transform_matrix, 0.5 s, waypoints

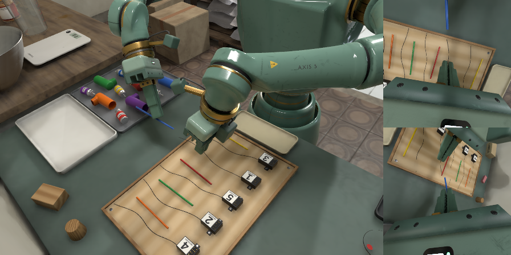R 667 -1 111, 28 56 -78, 69 45 57, 3. L 646 110 57, 9 -29 -95, -100 -4 -9, 2. Camera 919 392 506, -47 -53 -70, -69 72 -8
right matrix: -0.670 0.686 0.284 0.667 0.696 0.448 0.560 -0.001 0.257 0.573 -0.778 0.111; gripper: 0.003
left matrix: 0.013 -0.995 0.094 0.646 -0.957 -0.039 -0.287 0.110 0.289 -0.087 -0.953 0.057; gripper: 0.002

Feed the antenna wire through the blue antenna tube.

right matrix: -0.670 0.686 0.284 0.666 0.696 0.448 0.561 0.002 0.258 0.573 -0.778 0.109; gripper: 0.000
left matrix: 0.003 -0.994 0.112 0.645 -0.935 -0.043 -0.351 0.115 0.353 -0.104 -0.930 0.065; gripper: 0.006
